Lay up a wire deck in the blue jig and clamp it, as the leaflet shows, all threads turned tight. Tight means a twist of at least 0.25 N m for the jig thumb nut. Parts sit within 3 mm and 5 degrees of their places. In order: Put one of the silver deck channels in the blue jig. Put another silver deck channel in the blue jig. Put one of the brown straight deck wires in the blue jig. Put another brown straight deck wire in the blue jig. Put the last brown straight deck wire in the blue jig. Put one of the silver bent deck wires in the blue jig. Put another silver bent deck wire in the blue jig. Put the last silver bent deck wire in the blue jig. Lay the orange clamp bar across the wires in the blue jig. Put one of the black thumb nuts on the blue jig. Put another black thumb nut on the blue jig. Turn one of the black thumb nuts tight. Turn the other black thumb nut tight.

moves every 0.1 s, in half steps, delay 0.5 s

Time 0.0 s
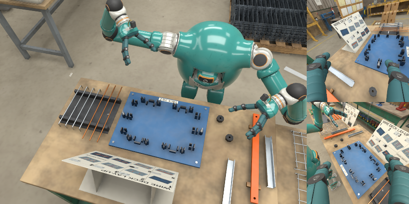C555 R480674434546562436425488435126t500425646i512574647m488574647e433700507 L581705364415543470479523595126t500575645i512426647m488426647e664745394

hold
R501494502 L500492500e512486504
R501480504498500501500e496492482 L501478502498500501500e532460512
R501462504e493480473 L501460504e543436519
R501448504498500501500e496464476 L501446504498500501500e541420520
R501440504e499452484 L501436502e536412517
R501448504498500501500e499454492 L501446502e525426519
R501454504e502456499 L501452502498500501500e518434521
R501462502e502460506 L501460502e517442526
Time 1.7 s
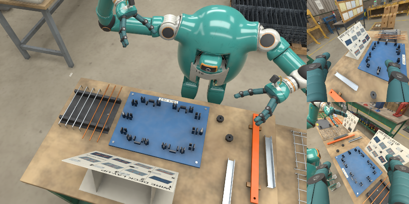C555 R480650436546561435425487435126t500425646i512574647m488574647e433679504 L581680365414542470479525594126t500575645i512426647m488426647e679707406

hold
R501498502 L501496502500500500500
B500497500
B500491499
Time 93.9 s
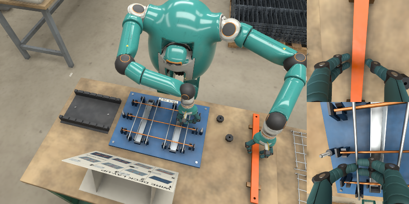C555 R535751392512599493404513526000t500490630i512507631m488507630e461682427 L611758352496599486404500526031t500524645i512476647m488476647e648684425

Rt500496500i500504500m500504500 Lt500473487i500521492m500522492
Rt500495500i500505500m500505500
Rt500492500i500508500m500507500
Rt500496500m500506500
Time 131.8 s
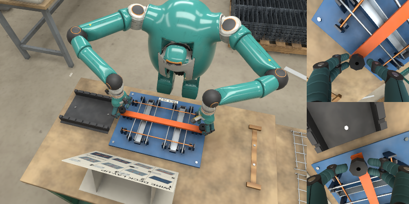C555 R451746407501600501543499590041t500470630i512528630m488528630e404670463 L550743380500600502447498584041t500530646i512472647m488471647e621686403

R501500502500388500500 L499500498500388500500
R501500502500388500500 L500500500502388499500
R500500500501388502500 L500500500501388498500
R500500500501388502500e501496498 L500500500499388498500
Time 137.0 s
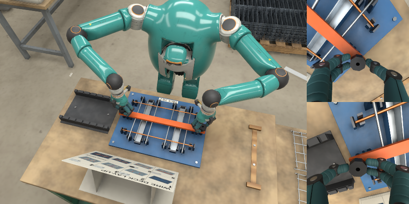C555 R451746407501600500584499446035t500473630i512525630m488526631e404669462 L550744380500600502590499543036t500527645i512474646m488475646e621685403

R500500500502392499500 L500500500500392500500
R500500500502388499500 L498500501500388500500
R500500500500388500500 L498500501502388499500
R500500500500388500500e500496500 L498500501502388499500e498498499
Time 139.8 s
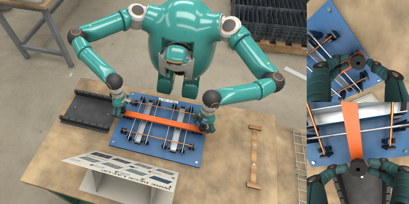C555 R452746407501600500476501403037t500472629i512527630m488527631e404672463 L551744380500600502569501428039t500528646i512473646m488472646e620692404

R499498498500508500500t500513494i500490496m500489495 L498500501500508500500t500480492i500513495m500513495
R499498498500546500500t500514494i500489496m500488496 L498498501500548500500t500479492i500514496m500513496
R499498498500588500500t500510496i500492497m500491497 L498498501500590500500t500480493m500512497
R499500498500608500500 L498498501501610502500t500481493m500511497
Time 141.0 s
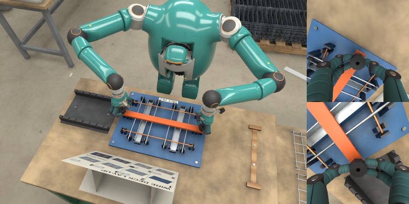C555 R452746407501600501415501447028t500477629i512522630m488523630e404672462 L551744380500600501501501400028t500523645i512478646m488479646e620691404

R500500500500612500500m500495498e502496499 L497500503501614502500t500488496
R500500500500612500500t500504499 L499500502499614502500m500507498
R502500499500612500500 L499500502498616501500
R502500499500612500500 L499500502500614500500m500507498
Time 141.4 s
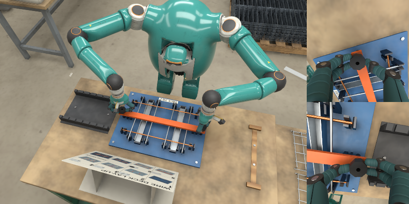C555 R452746407501600501401501517029t500477629i512522630m488523630e404671462 L550744380500600501434501425028t500523645i512477646m488478646e621690404

R502500499500612500500e499496498 L499500502501614502500t500489497i500509498
R502500499498612501500 L499500502501614502500e504488499
R502500499498614501500t500505498 L499500502499614502500
R502500499500614500500i500495498 L499500502501614502500t500490497
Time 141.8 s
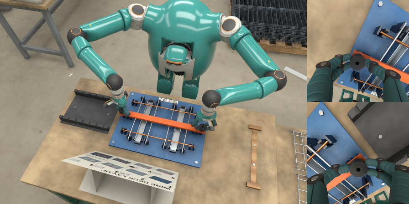C555 R451746407501600501456500590029t500477629i512522630m488523630e404671462 L550744380500600501400500509028t500523645i512477646m488478646e621688404

R502500499499612498500 L500500500501614502500t500491497i500508497m500507498
R501500498500612500500e502494499 L500500500501614502500t500492498i500508498m500506499
R501500498500612500500 L498500501500614500500t500493498i500507498
R501500498498612501500 L498500501500612500500t500492497
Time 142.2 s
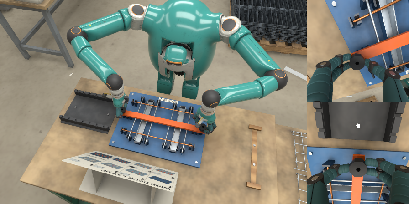C555 R451747407500600501527499596029t500476629i512522630m488523630e404671462 L550744380500600501432499573029t500523645i512477647m488477646e621687403

R501500498498614501500t500504499i500496499 L498500501501612502500t500494498i500506499m500505499
R499500498500612500500t500501500i500499500m500499500e499496498 L498500501501612502500t500498500i500502500m500501500
R499500498499604498500t500499500i500501500m500501500 L498500501500606500500t500501500i500499500m500499500
R499500498498568501500t500498500i500503500m500502500 L498500501500568500500t500502500i500497500m500497500
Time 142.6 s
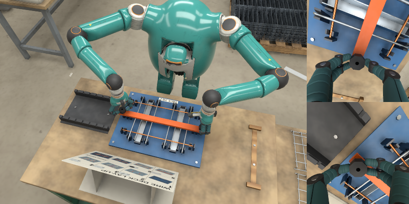C555 R451747407501600501589499545029t500476629i512522630m488523630e404670463 L551744380500600501509499600029t500523646i512477646m488477646e621685404

R499500498500526500500t500497500i500504500m500504500 L498500501500526500500t500503500i500496500m500496500
Rt500496500i500504500m500504500 Lt500503500i500495500m500495500
Ri500503500 Lt500503500i500497500m500497500
Lt500503500i500499500
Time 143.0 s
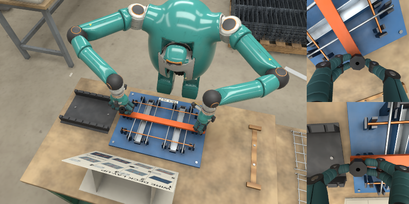C555 R451747407501600501590499457030t500475629i512522630m488524630e404670462 L551744380500600501585499553031t500524646i512476647m488477646e621685403

R500500500500492500500i500502500m500501500 L500500500500492500500
R500500500500456500500t500499500 L500500500500456500500
R500500500500418500500 L500500500500418500500
R500500500500398500500 L500500500500398500500
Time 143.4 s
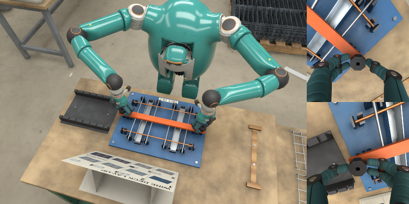C555 R451747407501600501584500446037t500472629i512526630m488527630e404670462 L550744380500600501590499543038t500527646i512472647m488473646e621685403

R500500500500394500500e502496499 L500500500500394500500
R500500500500394500500 L498500501502394499500m500499500
R499500498500396500500 L498500501502394499500
R500502500500396500500 L500502500500394500500
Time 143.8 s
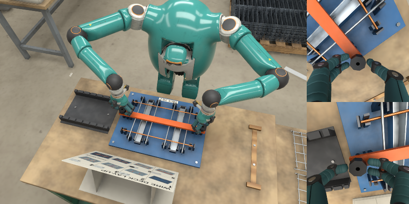C555 R451747407501600501594499466040t500470629i512528630m488528630e404670462 L550744380500600501579499562041t500530646i512472647m488472646e621685403

R501500498500394500500 L500500500500394500500
R500498500501394502500 L500500500500394500500
R500500500501394502500 L500500500502394499500
R500500500500394500500e500496500 L500500500502396499500
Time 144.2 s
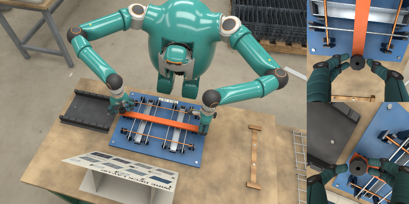C555 R451747407501600501586499551041t500470629i512529630m488528630e404670462 L550744380500600502502498600041t500530646i512472647m488471646e621686403

R500500500500394500500 L500500500501396498500
R500500500500394500500 L500500500499394498500e498498499
R502500499500394500500 L499500498500394500500
R502500499500396500500 L499498498500394500500
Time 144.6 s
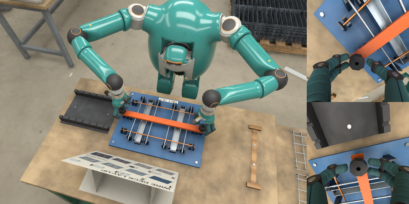C555 R451747407501600501525499597041t500470629i512529630m488528630e404671462 L550744380500600501431499572041t500530646i512472647m488471646e621687404

R501500502500396500500 L500500500502394499500
R501500502500394500500 L500500500502394499500
R500500500500394500500e500496500 L500500500500396500500
R500500500501394502500 L500500500499394498500
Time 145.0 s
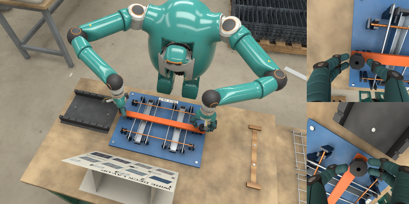C555 R451747407501600501457500590041t500470629i512529630m488528630e404671462 L550744380500600501401500512041t500530646i512472647m488471646e621688404

R500500500501396502500 L502500499501394498500
R501500502502394499500 L501500498502394499500
R498500501502394499500 L500500500500394500500
R498500501500394500500 L500500500500394500500
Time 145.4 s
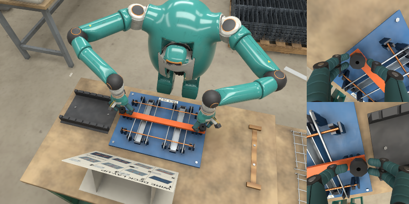C555 R452747407501600500403501525041t500470629i512529630m488528630e404671462 L550744380499600501428501431041t500530646i512472647m488471646e621689404

R500500500500394500500 L500500500502396499500
R500500500500394500500e500496500 L500502500502394499500
R500500500500394500500t500505500i500496500m500496500 L501502502499394498500t500495499i500504500m500504500
R498500501500394500500t500506500i500491500m500495500 L501500502499396498500t500494499i500505500m500510500
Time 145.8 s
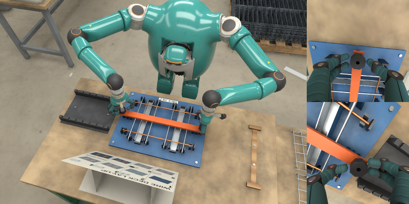C555 R452747407501600501409501458041t500470629i512529630m488528630e404672462 L550744380500600502488502401041t500530646i512472647m488471646e621690404

R498500501500402500500i500496500m500495500 L500498500500402500500i500505500m500505500
R500500500500438500500t500498500i500496500m500495500 L500500500502438499500t500501500i500505500m500505500
R500500500t500497500i500501500m500495500 L500500500502478499500t500501500i500505500m500501500
Rt500501499i500497499m500498499 L500500500500496500500t500494499i500503499m500504499
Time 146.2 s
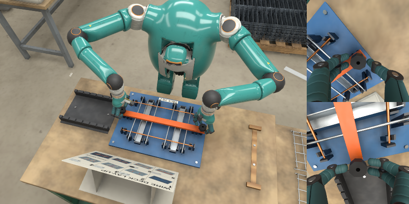C555 R452747407501600500466501406041t500470629i512528630m488528630e404672463 L550744380500600502562501421041t500530646i512472647m488471646e620692404

Rt500509496i500493497m500494497 Lt500483495i500510497m500512497
Rt500515493i500488495m500489495 Lt500482494i500511496m500513496
R501500502500506500500t500514494i500488495m500488495 L500500500500508500500t500481493i500514495m500515495
R501500502500544500500t500511496i500489497m500489496 L500500500500542500500t500480493i500515495m500516495
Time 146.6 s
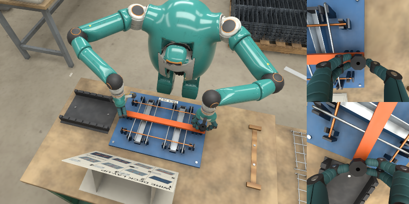C555 R451747407501600500522500402032t500474630i512523630m488523631e404672463 L550744380500600502594500466033t500527646i512477647m488477647e620693404

R501500502500584500500t500512495i500488496m500488495e503494497 L500500500501582502500t500479492m500517494
R502500501500602500500t500514494i500487495m500486494 L500500500499600502500i500515495
R502502501500604500500t500515493i500485494m500485493 L498500501498604501500
R502502501500606500500t500516492i500485493m500484492 L498498501498604501500
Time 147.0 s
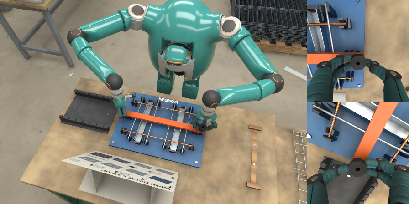C555 R451747407501600500521500402029t500476628i512522630m488522630e404672463 L551744380500600501594500466028t500524645i512479646m488479646e620693404

R502502499499606498500 L498498499500604500500t500478491i500516494m500517494
R502502499499606498500e501496498 L498500499500604500500t500475490i500518493m500519493
R502502499500606500500 L496500501498604501500t500473488i500521492m500522492
R504502499500606500500 L496498501499604502500t500472487i500522491m500523491
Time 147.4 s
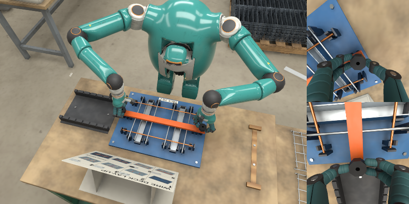C555 R451747407501600500462500407028t500476629i512522630m488522631e404672463 L551744380500600501560501420027t500524645i512480646m488479646e621692404

R504502499499606498500 L496498501501604502500
R501502498499606498500e501496498 L496498501500606500500
R501502498499606498500 L496498501498604501500
R501502498500608500500 L496498501499604502500
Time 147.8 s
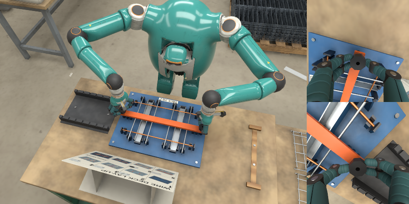C555 R451747407501600500408501461028t500476629i512522630m488522631e404672463 L551744380500600501487501401027t500524645i512480646m488479646e620691404

R501502498500606500500 L496498501501604502500
R501502498498606501500 L496498501501604502500e500488500
R501502498498606499500 L497498503501606502500
R501502498498606499500 L497498503499606502500
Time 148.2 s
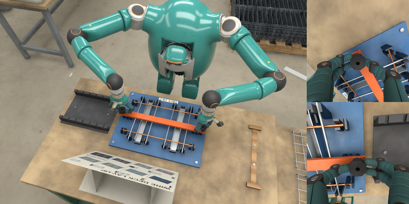C555 R451747407501600501407500537028t500476629i512522630m488522631e404671463 L551744380501600501421501439027t500523645i512480646m488479646e621689404

R499502496499606498500e501494498 L497498503499604502500
R499502496500606500500 L497498503501604502500
R499502498498608501500 L497498503501606502500
R499502498498606501500 L497498503501604502500
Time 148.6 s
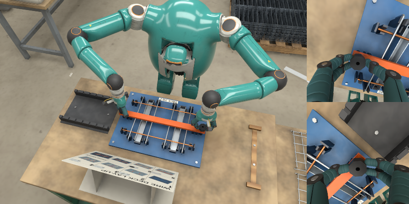C555 R451747407501600501470499596028t500476629i512522630m488522631e404671463 L551744380501600502402500520027t500523645i512480646m488479646e621687403

R499502498498606501500 L497498503501604502500
R499502498498606501500 L499498502501604502500
R498500499498608501500e500494500 L499498502500606500500
R498500499500606500500 L499498502500606500500
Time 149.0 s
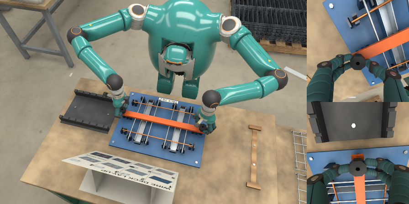C555 R451747407501600501538498593028t500476629i512522630m488522631e404671462 L551744380500600501436499577027t500523645i512480646m488479646e621687403

R498502501500606500500 L499498502501606502500
R498502501498608501500 L499498502501606502500
R498502501498600501500m500486493e502494499 L499498502500598500500
R501502502500564500500 L499498502500562500500
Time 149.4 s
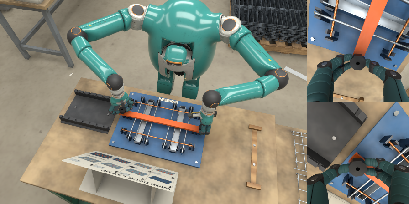C555 R451747407501600501596499530028t500476629i512522630m488521631e404671462 L551744380500600501517499598027t500523645i512480646m488479646e621686403

R501502502 L499498502502526499500
Rt500515492m500488494
hold
R500500500500500500500
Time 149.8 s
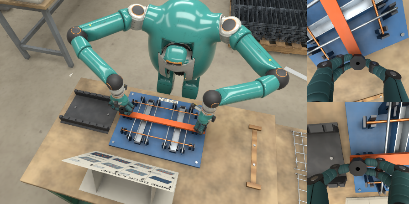C555 R451747407501600500590500456028t500476629i512522630m488521630e404670462 L551744380500600501580500560027t500523645i512480646m488479646e621685403

hold
hold
hold
R501500502500498500500t500512494i500488495m500491496 L499498502500498500500t500476490i500518493m500520492
R501502504500494500500t500505498i500495498m500496498 L499498502500494500500t500490497i500508498m500509498
